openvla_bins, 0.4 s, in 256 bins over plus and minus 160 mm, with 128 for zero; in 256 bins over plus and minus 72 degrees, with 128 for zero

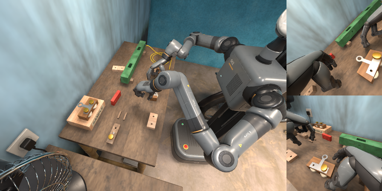R 86 -104 862, 3 95 31, -99 0 10, 68, tips 17 4 124, 27 89 125, 6 89 125, -13 40 67. L 6 1 732, -7 62 78, 87 41 -25, 41, tips 16 -18 124, 26 -76 125, 6 -76 124, -13 -40 65. Base. Camera 674, 6 -62 -78

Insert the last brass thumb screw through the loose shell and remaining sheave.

128 132 127 126 129 128 181 128 128 128 128 128 128 128 128 128 128 128 128 87 173 85 128 125 124 110 128 128 128 128 128 128 128 128 128 128 128 129 128 128 128
